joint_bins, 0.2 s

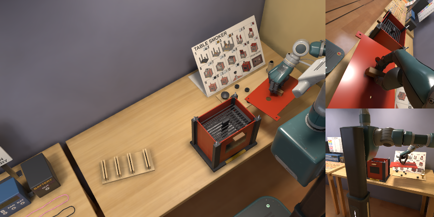R joints 60 82 -69 117 115 -64 -65, 383 -233 224, 0 1 -100, 0 100 1, 9, tips 13 36 124, 25 59 125, 11 61 125, -10 40 58, -21 38 54. Torso joints 786. Base. Camera -213 666 1477, 53 -26 -81, -54 -84 -9

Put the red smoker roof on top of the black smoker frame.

141 126 141 133 134 111 146 0 128 128 128 128 128 128 128 128 128 128 128 128 128 128 128 128 128 128 128
